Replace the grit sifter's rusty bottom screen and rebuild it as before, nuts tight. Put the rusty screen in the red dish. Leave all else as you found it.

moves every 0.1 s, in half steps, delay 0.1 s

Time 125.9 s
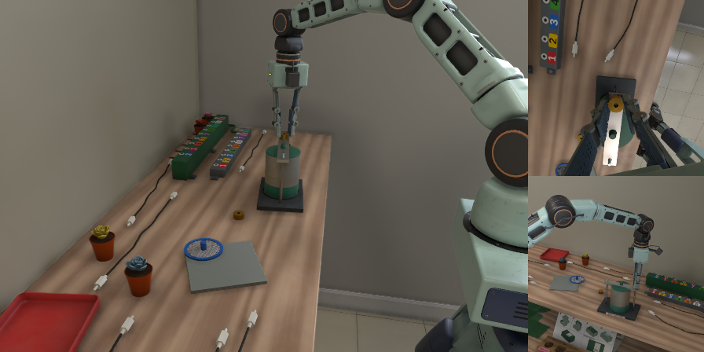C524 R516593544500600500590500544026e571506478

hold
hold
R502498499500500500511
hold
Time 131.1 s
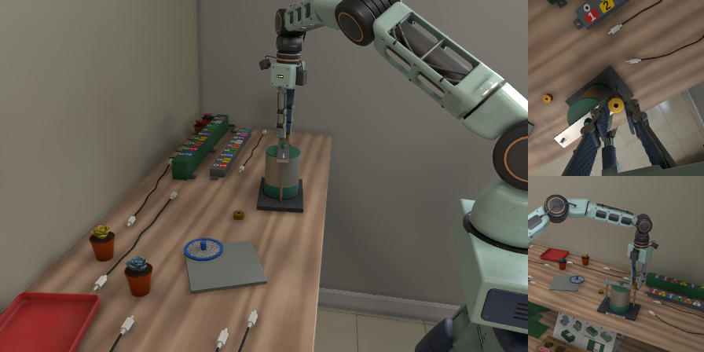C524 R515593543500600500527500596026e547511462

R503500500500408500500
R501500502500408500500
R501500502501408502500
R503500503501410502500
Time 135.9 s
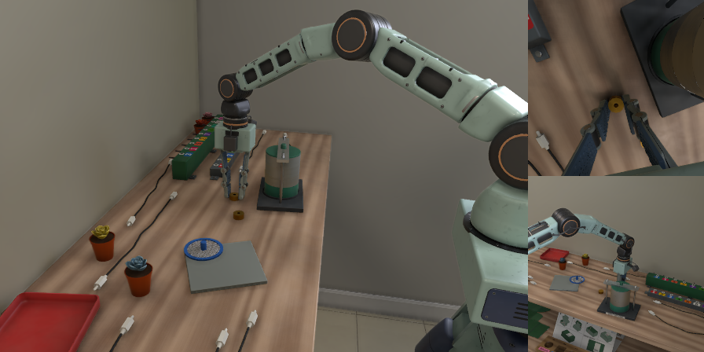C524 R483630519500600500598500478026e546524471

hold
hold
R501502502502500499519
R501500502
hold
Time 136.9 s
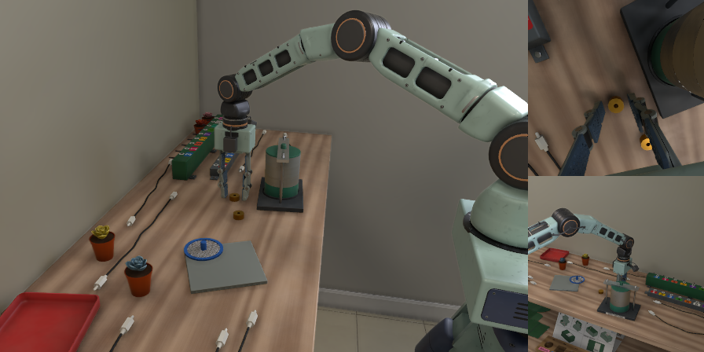C524 R483630519500600500598500478045e547522470

R503416500500494500500
R506408501500492500500
R507402502500492500500
R513402503498494501500
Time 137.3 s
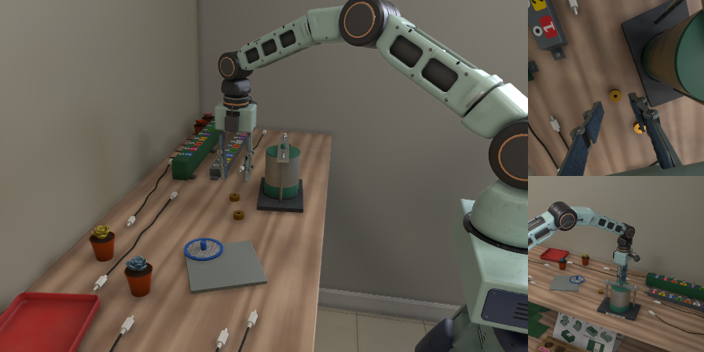C524 R484611519500600501599500483049e551513468

R522406505497494500500
R536412509499494498500
R554430512500492500500
R573448515500492500500
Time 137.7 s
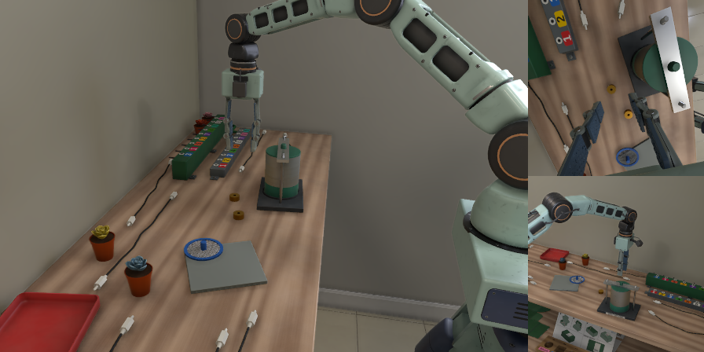C524 R490591521500600500599500488049e558503466

R586468519499494498500
R590486521499494498500
R579496517500494500500
R563498513500496500500
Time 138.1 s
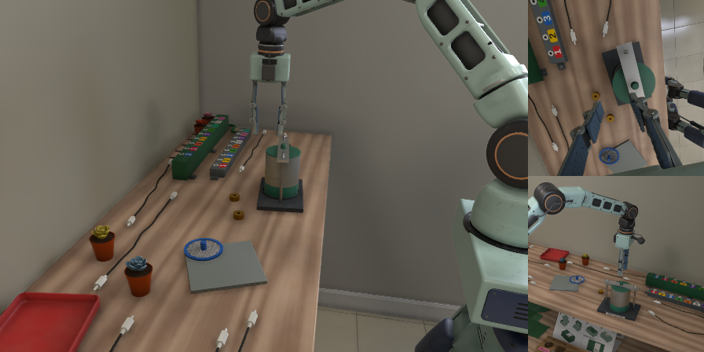C524 R508585525499600500600501493049e570493465

R536498506
R513500503
hold
hold
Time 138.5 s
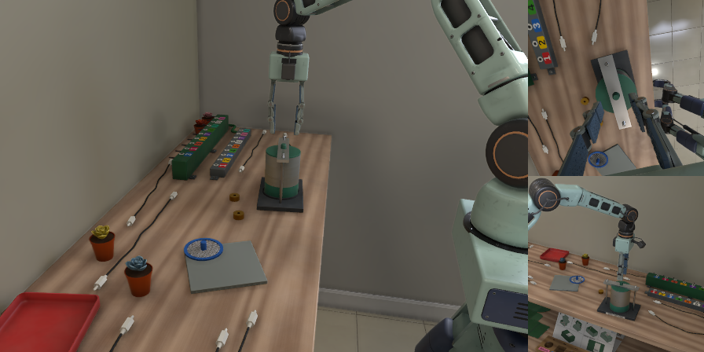C524 R515585526499600500600501494049e573491464

R500524500e488506502
R498546501
R498554501
R501548502500498500500
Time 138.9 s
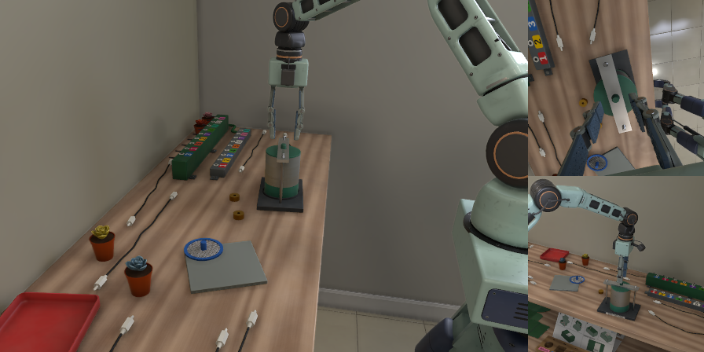C524 R515591526500600500600500494049e571493466

R503530500
R500510500
hold
R499500498500500500471
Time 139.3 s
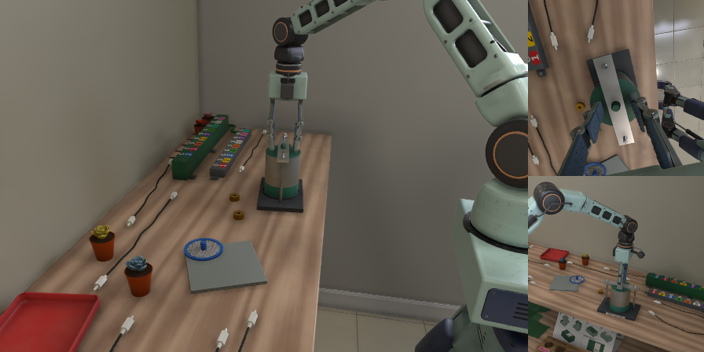C524 R515597527500600500600500495049e571494467

hold
R500500500
hold
hold
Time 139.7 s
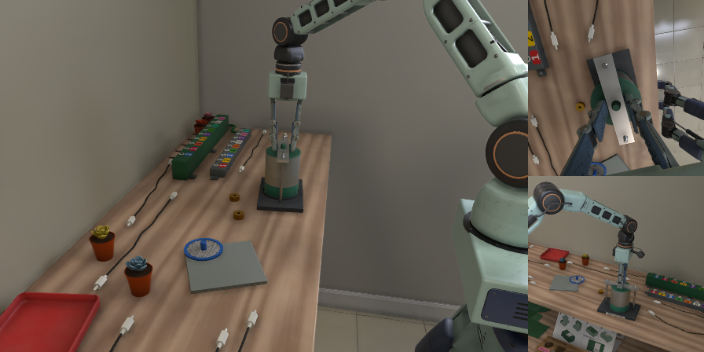C524 R515597526500600500600500495030e571495467

hold
hold
hold
R500484500
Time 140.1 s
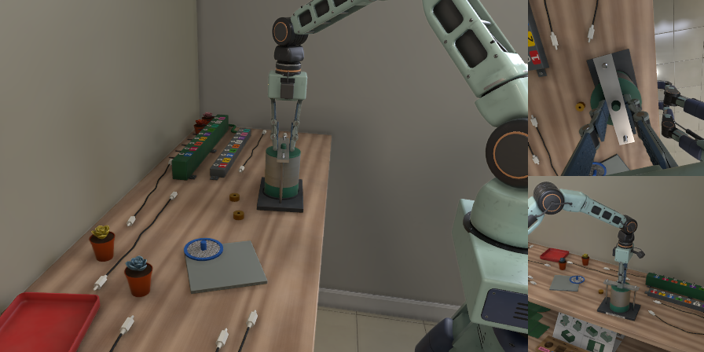C524 R515597527500600500600500495029e571495467

R500466500
R496454498
R485456492
R457468473
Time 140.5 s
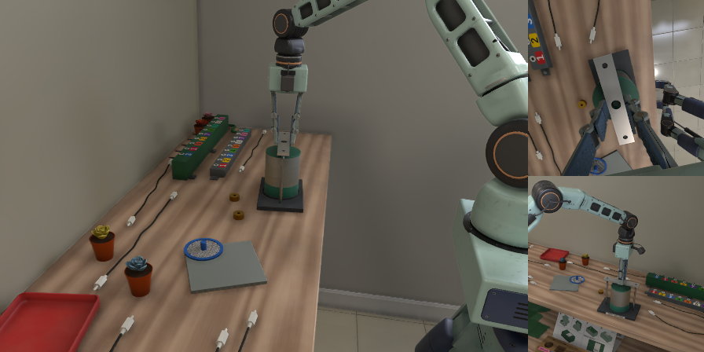C524 R514590526499600500600501495029e571492465

R427484454
R411506447
R411526447
R421546452500500500500
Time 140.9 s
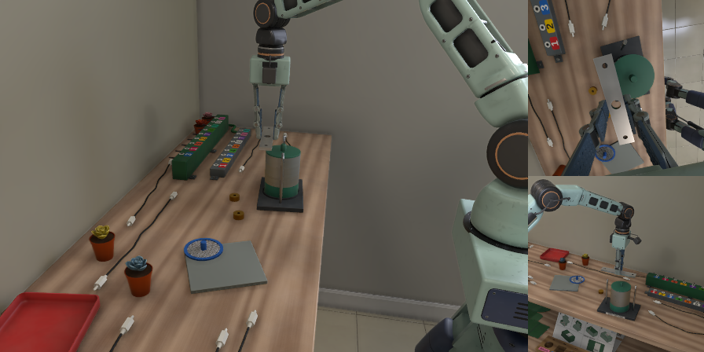C524 R499588517500600500600500495029e562496462

R426562455
R430572460
R433576460
R435574460
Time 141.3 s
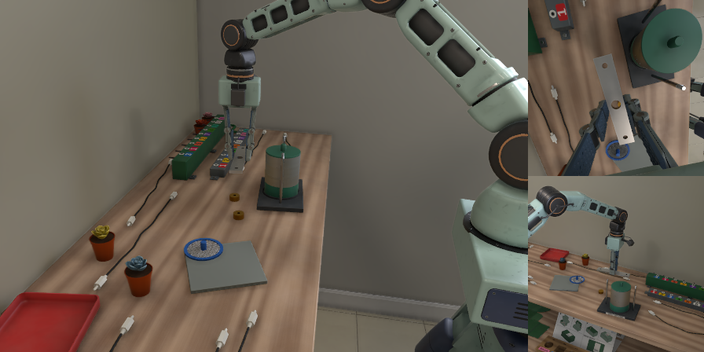C524 R483602507501600500600499495029e551506462

R435574460
R438576463
R442578465
R461570475
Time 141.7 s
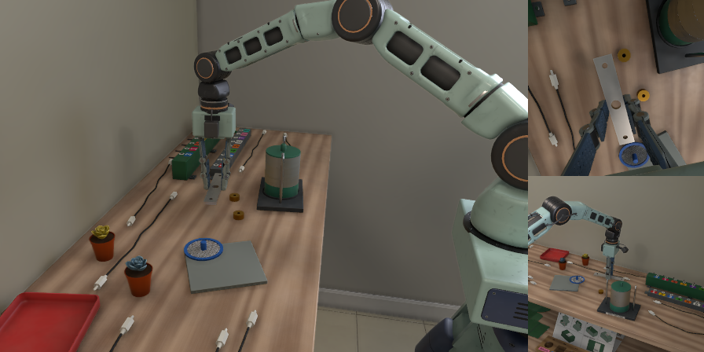C524 R469619498501600500600499495029e540520460

R480558488
R492540496
R499526498
R500512500
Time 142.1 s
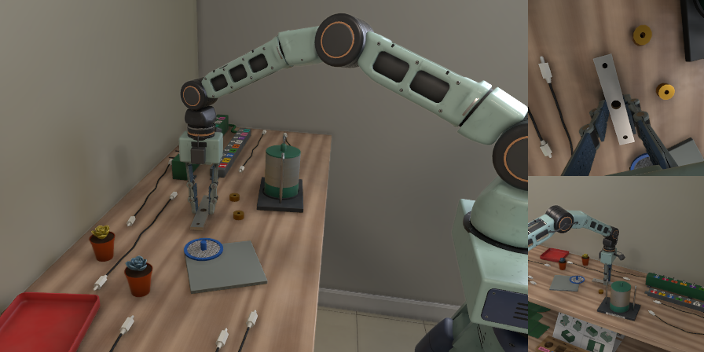C524 R464630496500600500600500495029e537526460

hold
hold
R501502502500500500520
R501500502
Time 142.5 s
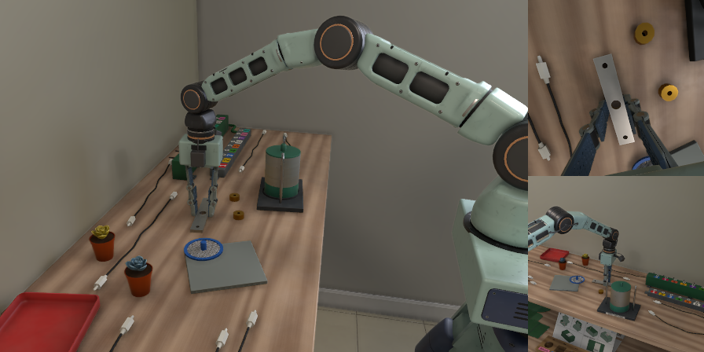C524 R464631496500600500600500495029e537526460

hold
hold
hold
hold
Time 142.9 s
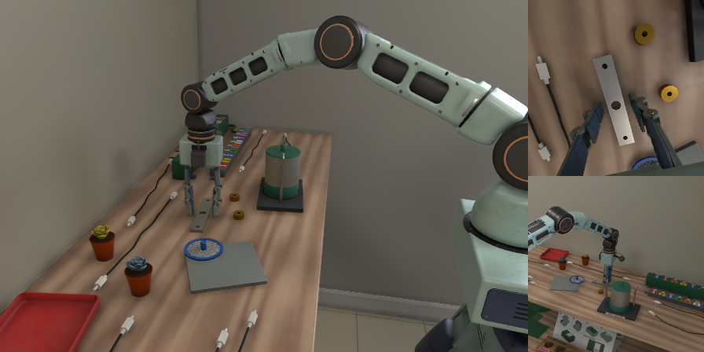C524 R464631496500600500600500495050e537526460

R504470502
R509440505500500500540
R524420514500500500540
R538416523500500500540
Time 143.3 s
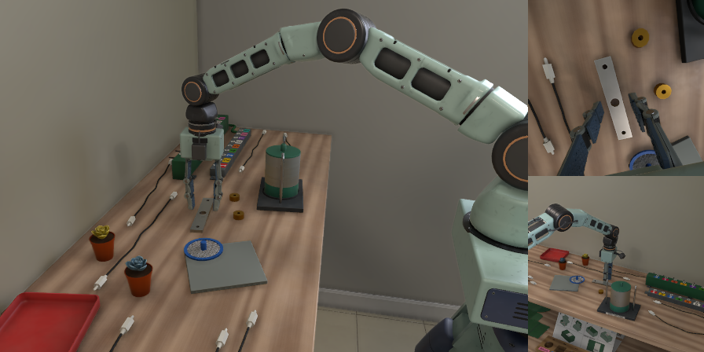C524 R466622497500600500600500495055e540519460

R548416530499500498540
R557418533499500498540
R559422534499500498529
R558424535
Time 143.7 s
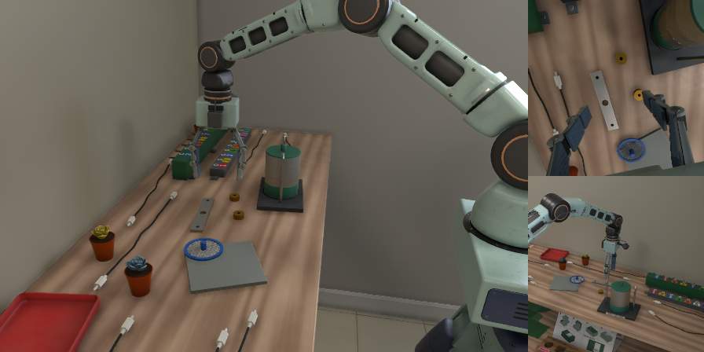C524 R477604503500600500600500495109e550506461

R559424536
R562432537
R571454545500500500500
R581480550
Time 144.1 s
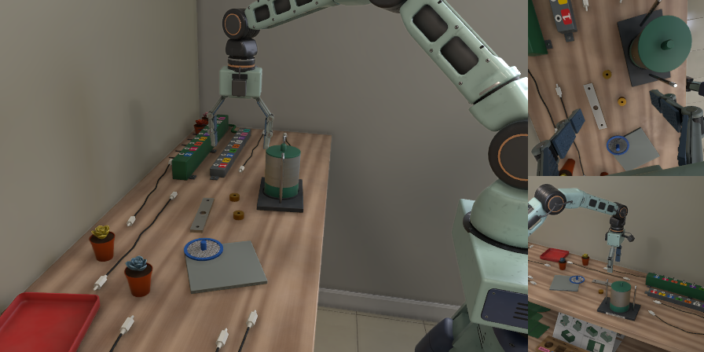C524 R490589511500600500600501495116e561497462

R586496553
R585504552
R574506545
R559504536
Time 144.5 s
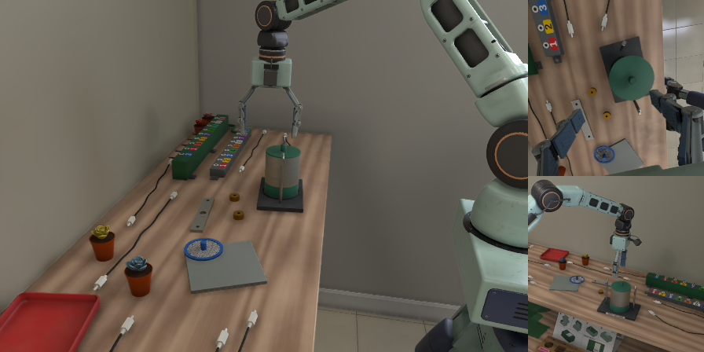C524 R509588523500600500600500495116e570493465

R535502520
hold
hold
hold
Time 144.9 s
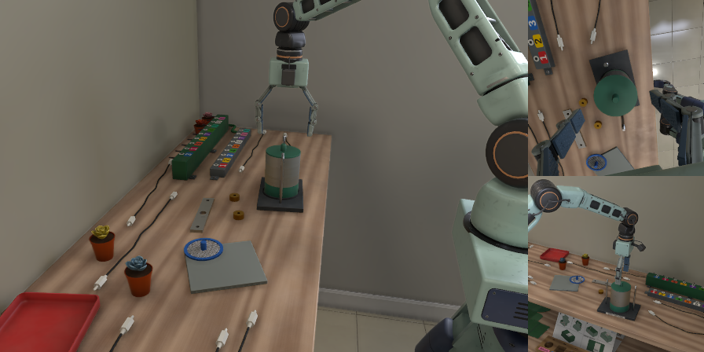C524 R515589526500600500600500495116e573492465

R500526500
R500552500
R500568500
R500572503
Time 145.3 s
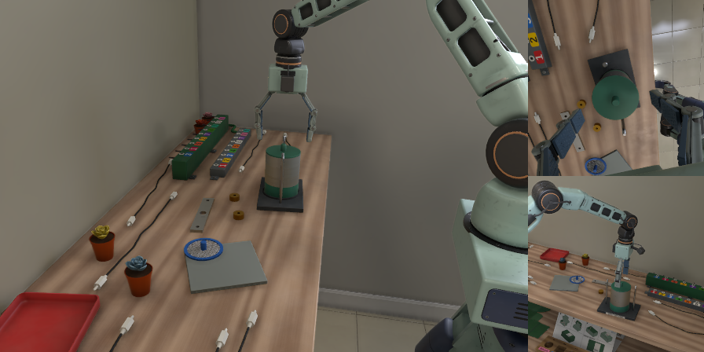C524 R515596526500600500600500495116e571495467

R500576500
R500576500e480524514
R500566500
R500556500
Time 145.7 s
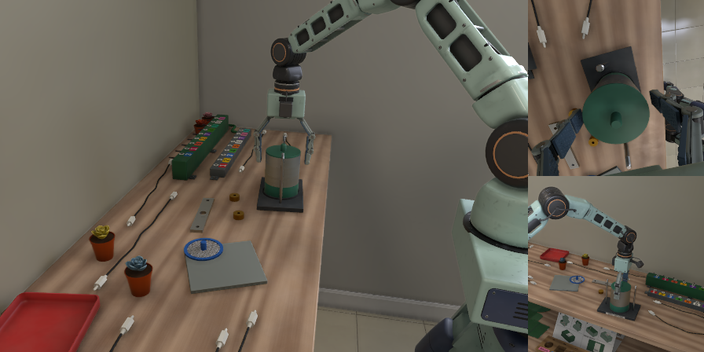C524 R515612526500600500600500495116e567501471

R500530500
R500510500
hold
R501500502500500500466
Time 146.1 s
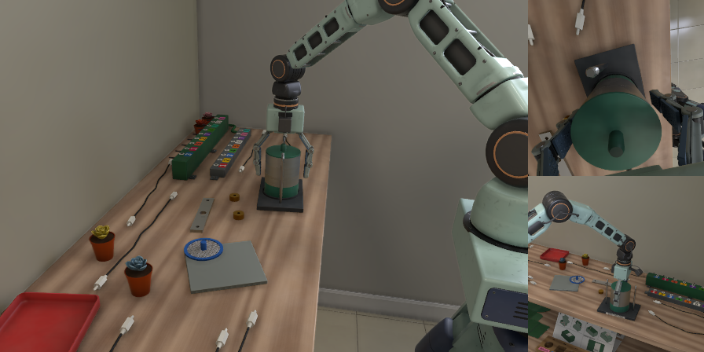C524 R515618526500600500600500495116e566502472

hold
hold
hold
hold
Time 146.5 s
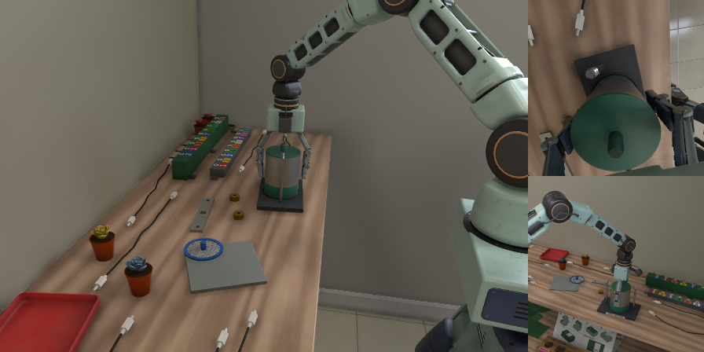C524 R515618527500600500600500495092e566502472

hold
hold
hold
hold
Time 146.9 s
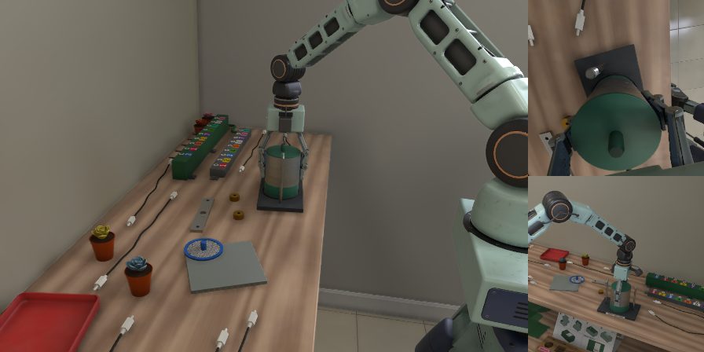C524 R515618527500600500600500495091e566502472

hold
R500484500
R500468500
R498440501
R499418498
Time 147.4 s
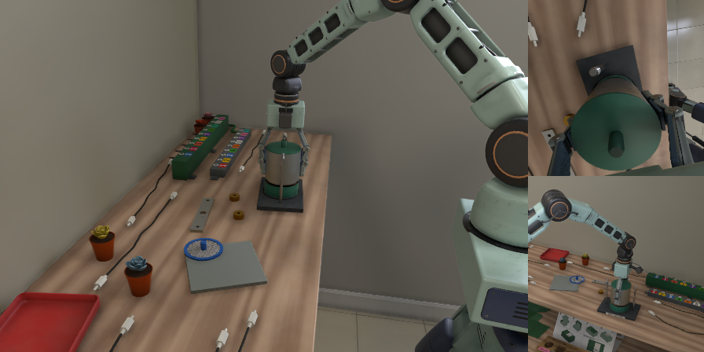C524 R515612527500600500600500495091e568500471

R499402498
R499396496
R499402477
R499416452
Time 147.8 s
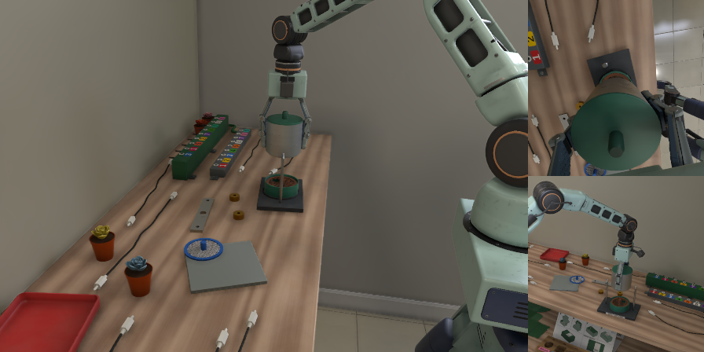C524 R515591525500600500600500495091e572492464

R495446423
R496476404
R496496396
R497502393
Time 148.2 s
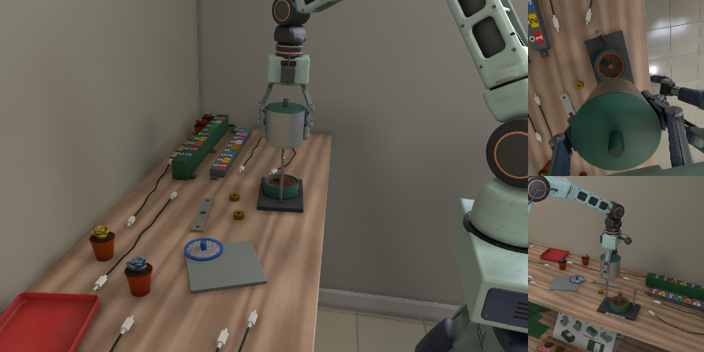C524 R514584505500600500600500495091e576482452

R496518402
R497540409
R497564427
R499580443
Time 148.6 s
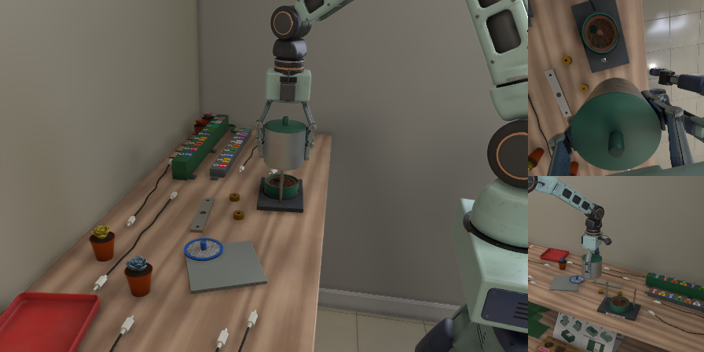C524 R513593486500600500600500495091e576478444

R500592453
R500594456500500500500
R498592460
R499590464
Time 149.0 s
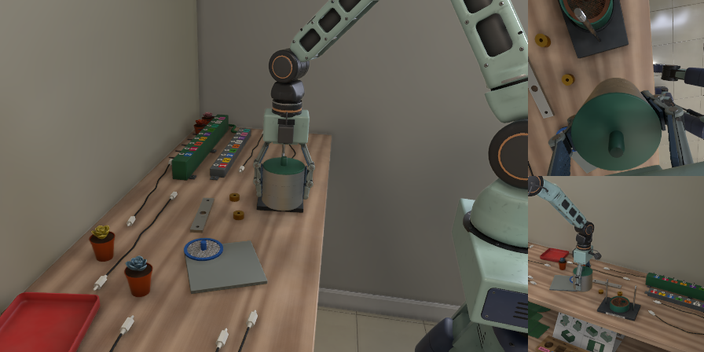C524 R513614476500600500600500495091e569483447

R499574477
R501556489
R502536496
R502522499
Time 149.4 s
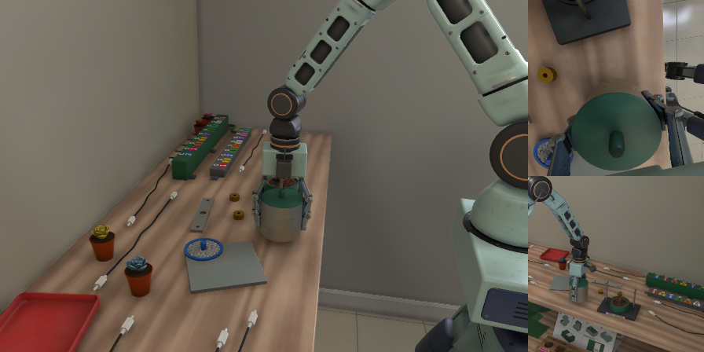C524 R512628473500600500600500495091e562489451

R500510500
hold
hold
R500502500502500499521
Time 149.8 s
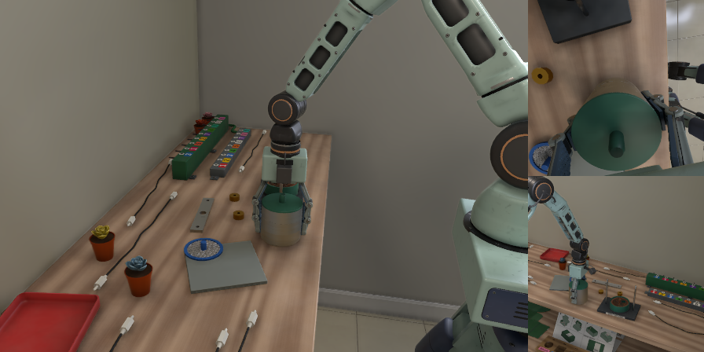C524 R512629473500600500600500495091e561489451

hold
hold
hold
hold
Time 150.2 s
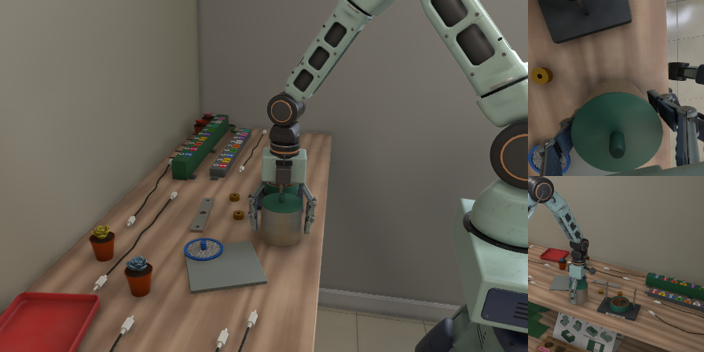C524 R512629473500600501600500495113e561489451

hold
R500468500
R500434500
R502410499
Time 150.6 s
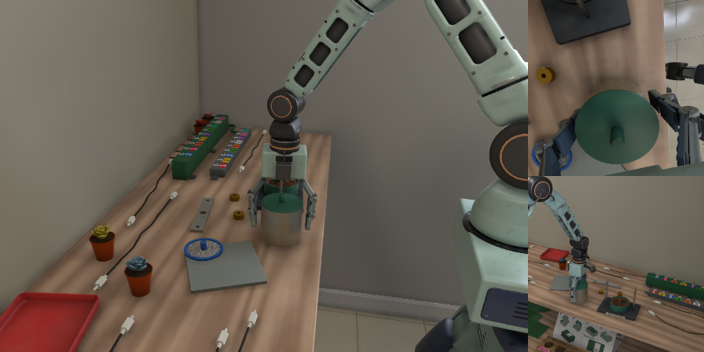C524 R512622473500600501600500495113e565486448

R500402500
R499400506497504500500
R500404513494508499460
R502422530493518501460
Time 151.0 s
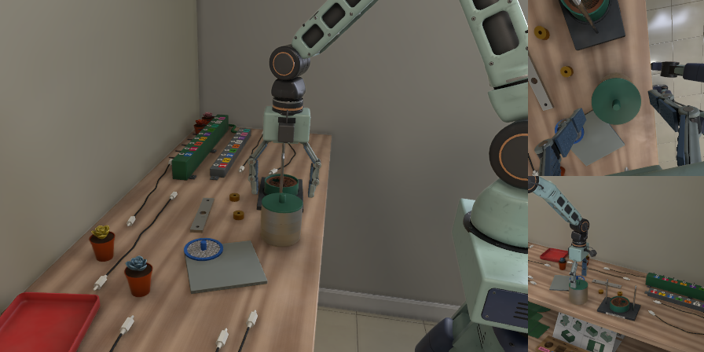C524 R513601474500600499600500492112e575478442

R500444544490528501460
R502462553487534500460
R504474554487534503460
R504478551488534505460
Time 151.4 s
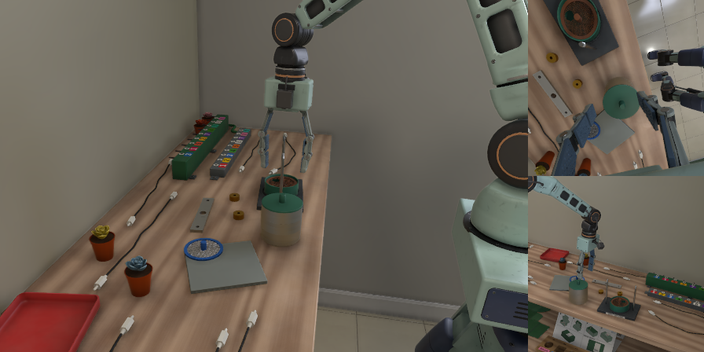C524 R513591484497600491595500470063e577478446

R502478553490534503471
R504482554491534505500
R504486554490534506500
R504488554490534506500
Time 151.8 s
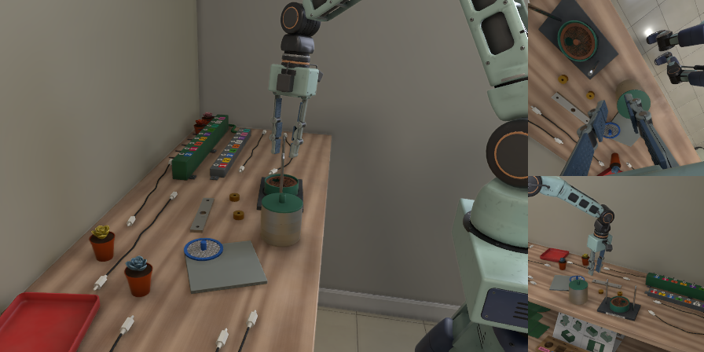C524 R514587496490598485584500446034e578481451

R502492556492534506500
R502494556494534508500
R504496554492534509500
R505500559492534509500
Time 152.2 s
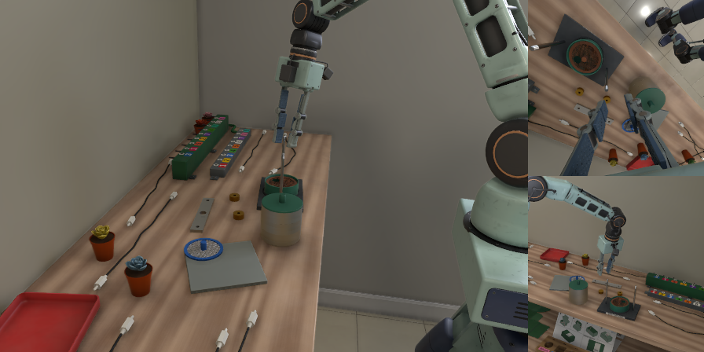C524 R515585508481597482568500427034e579484458

R503502560492534509500
R502502556495534509500
R504506554495534509500
R503518550496534511500
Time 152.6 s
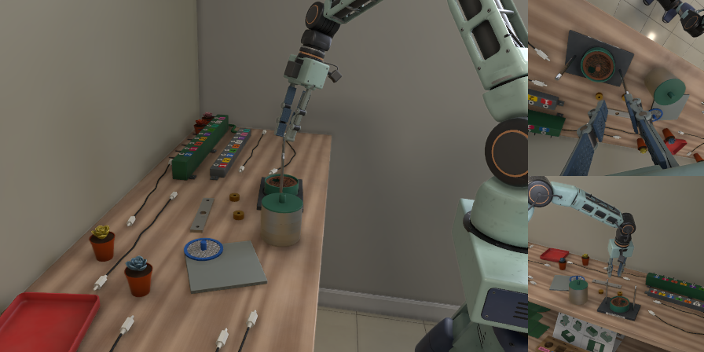C524 R516586520470594484547500412034e581487464

R503536541496532511500
R502564527498524507500
R502588514498514504500e489528527
R498590504500506503500
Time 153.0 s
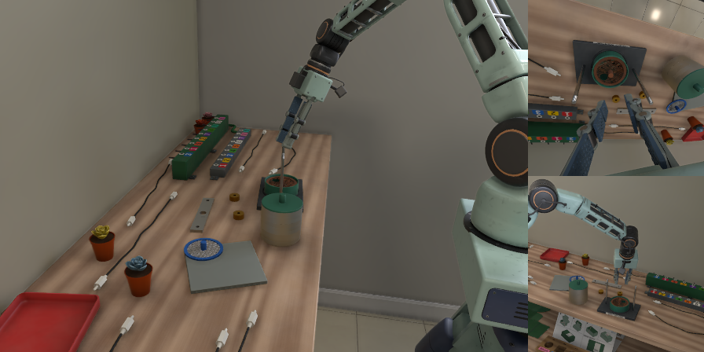C524 R516599527462592487530499405034e581492470

R499570498
R502540499
hold
hold
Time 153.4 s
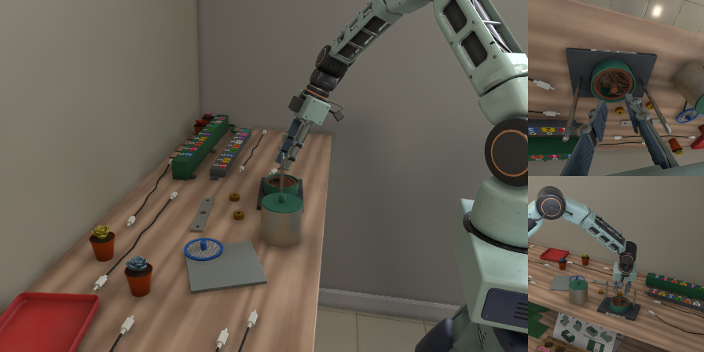C524 R516609527461591488529500404034e580496473

hold
R500518500
R502538499
R502548499
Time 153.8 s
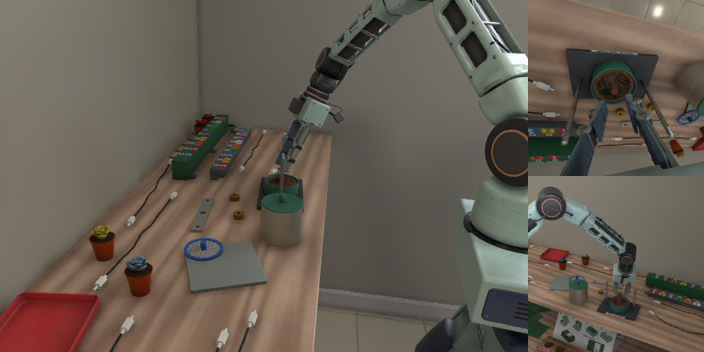C524 R516613527461591488530500404034e579497474

R503544500
R503526500
hold
hold
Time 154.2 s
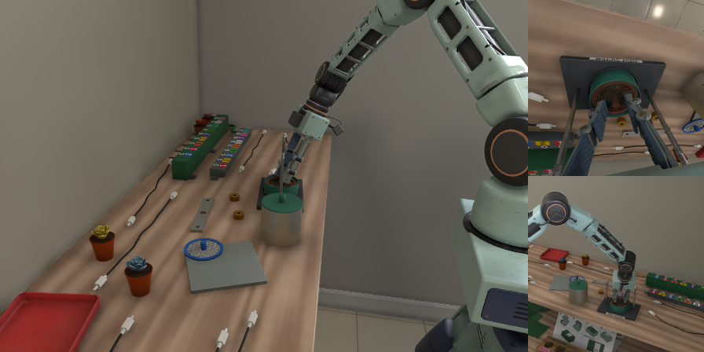C524 R516619527461591488530500404034e579500477

R500498500502500499473
hold
R500500500500500500500
hold
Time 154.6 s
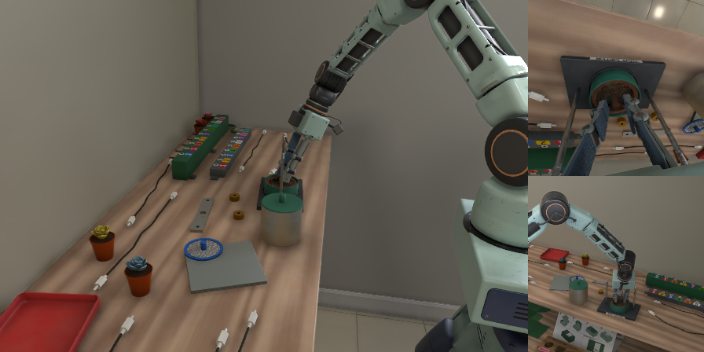C524 R516619527461592488530500404017e579500477

hold
hold
hold
hold
